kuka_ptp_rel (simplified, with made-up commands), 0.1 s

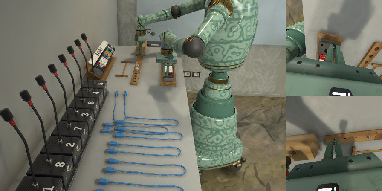R joints 72 16 -79 67 98 -102 67, 549 -96 860, 0 0 -100, -26 96 0, 8. L joints 44 65 -65 132 91 -103 15, 315 270 865, 0 0 -100, 99 16 0, 8. Torso joints 347. Base. Camera 124 1687 1474, 19 -86 -47, -97 -23 1

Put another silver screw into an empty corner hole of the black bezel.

R: PTP_REL {A1 0.05, A2 2.81, A3 0.13, A4 6.36, A5 1.93, A6 -2.23, A7 -5.35}
R: GRIP(0.0)
L: GRIP(21.2)
